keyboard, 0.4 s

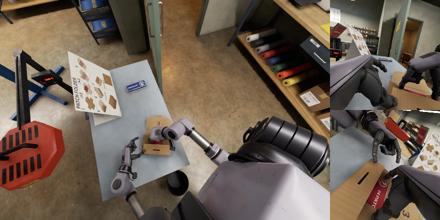R -50 797 113, 1 100 0, -100 1 5, 63, tips 15 -6 124, 25 100 126, 5 43 74, -11 40 66, -27 37 59. L -152 768 72, 56 60 57, 50 31 -81, 48, tips 18 -4 125, 24 -90 126, 5 -44 75, -11 -40 66, -27 -37 59. Base. Camera 839, 0 93 36, 100 0 0

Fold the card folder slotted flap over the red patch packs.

R> x4 L> a1 f5 s2 k1 q1 l2 x2 thumb -2 0 -1
